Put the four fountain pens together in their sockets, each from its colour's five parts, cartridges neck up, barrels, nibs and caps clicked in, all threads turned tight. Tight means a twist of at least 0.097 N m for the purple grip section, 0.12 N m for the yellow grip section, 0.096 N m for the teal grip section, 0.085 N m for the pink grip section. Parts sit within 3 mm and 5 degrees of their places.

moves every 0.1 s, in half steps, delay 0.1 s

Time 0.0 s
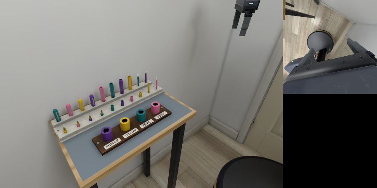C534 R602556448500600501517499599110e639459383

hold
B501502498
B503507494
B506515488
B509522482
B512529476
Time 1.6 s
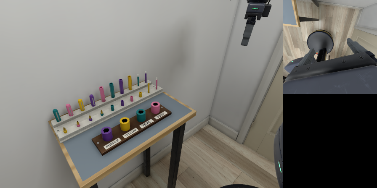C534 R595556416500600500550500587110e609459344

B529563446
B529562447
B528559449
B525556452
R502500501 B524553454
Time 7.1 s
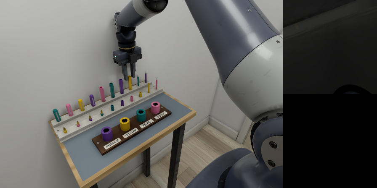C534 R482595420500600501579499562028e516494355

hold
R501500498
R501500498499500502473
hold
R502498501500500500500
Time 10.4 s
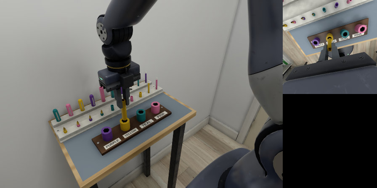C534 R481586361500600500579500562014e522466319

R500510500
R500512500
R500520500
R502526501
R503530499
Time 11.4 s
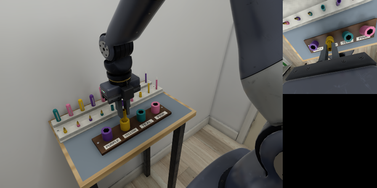C534 R481596361500600501579500562014e516470324

R503508499
R503500499
R503496499
R503494499
hold
hold
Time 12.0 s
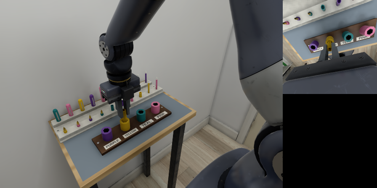C534 R481596361500600501579500562014e517470324

R503496499500500500513
hold
R503498499
R500500500
hold
hold
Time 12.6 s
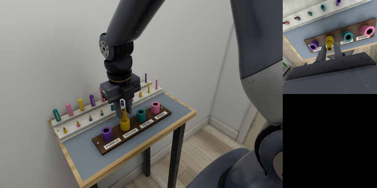C534 R481596361500600501579500562027e517470324

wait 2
R503480499
R502458501
R500434509
R493424523
R482446554
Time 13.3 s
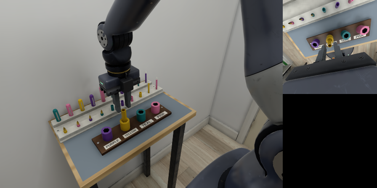C534 R481587362500600501579500562027e521466320

R471478584
R465504599
R465518599
R467524595
R468528594
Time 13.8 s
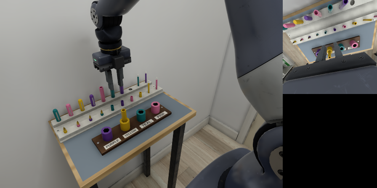C534 R473582383500600500579500562027e516473331

R469528583
R476528569
R484522550
R489516530
R495508513
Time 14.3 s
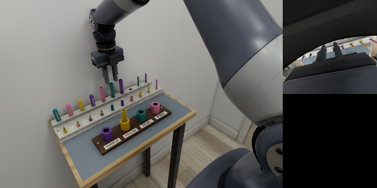C534 R465589404500600500579500562027e509489345

hold
hold
hold
R500512500
R500528500
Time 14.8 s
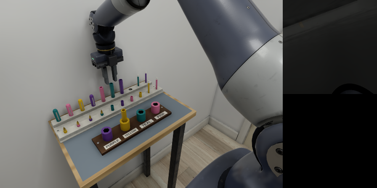C534 R464591406500600501579500562027e508491346

R501530498
R504522497
R503512499
hold
R501500498
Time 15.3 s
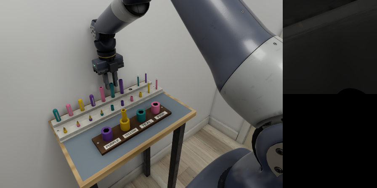C534 R464597406500600501579500562027e507494348

R501500498500500500473
hold
hold
hold
hold
hold
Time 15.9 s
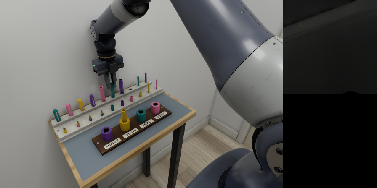C534 R464597406500600501579500562014e507494348

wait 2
R503478499
R507458495
R527450473
R550456447
R563464429
R569478421
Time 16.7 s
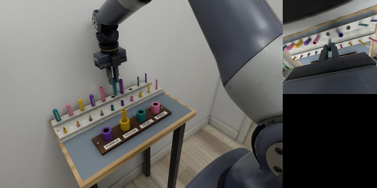C534 R470588400500600501579500562014e512484342

R570488419
R569494421
R567498426
R558500435
R541502454
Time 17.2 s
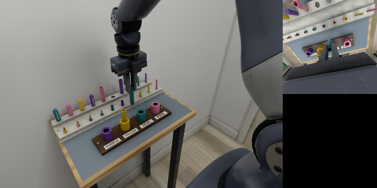C534 R488585379499600501579500562014e524469328

R526504471
R514504487
hold
hold
R501498498
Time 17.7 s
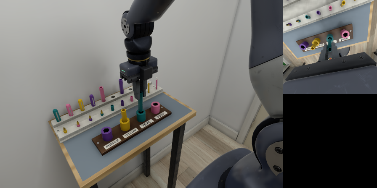C534 R495586372500600501579500562014e527466324

R501500498
R502504501
R502508501
R502510501
R500514500
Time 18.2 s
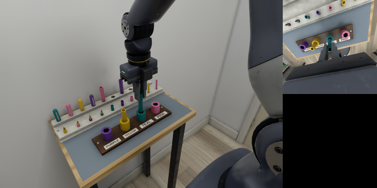C534 R495587372500600500579500562014e527466325

R501520498
R503524499
R502530501
R502534501
R503532499
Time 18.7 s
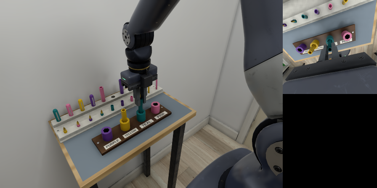C534 R495593372500600500579500562014e525468328

R503530499
R502522501
hold
R502510501
R503502499
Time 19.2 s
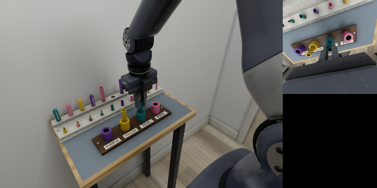C534 R495596372500600501579500562014e523470330

R503498499
R503496499
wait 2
R502496501500500500513
R502498501
hold
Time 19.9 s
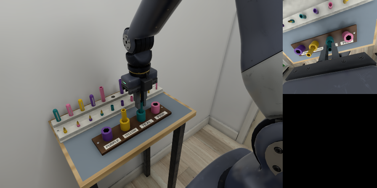C534 R495596372499600501579500562014e523470330

hold
R501500498
hold
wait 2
R500480500
R502458501
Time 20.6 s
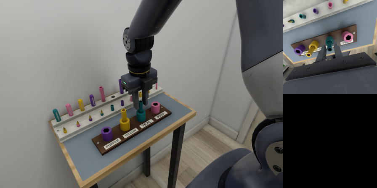C534 R495596372500600501579500562027e523470330

R499436506
R493424519
R477446549
R461478577
R455504589
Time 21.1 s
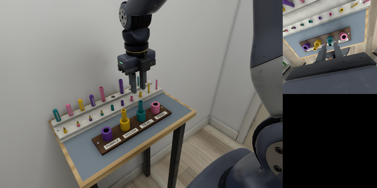C534 R492581377499600501579500562027e527466325

R455516589
R455524589
R456528586
R462530575
R468526562
